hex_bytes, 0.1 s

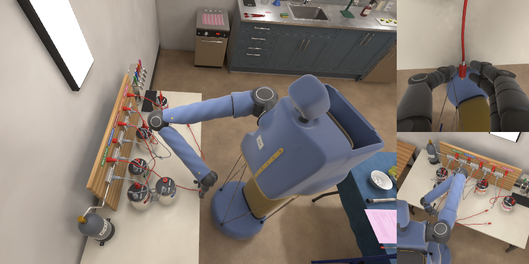R 103 1424 483, -18 98 3, 13 0 99, 28, tips 0 -26 176, 15 24 178, -15 25 178. Base. Camera 1460, 5 82 57, 100 -6 0

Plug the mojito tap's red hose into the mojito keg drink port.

8007FE836800800800D16800800800800800800800800800800800800
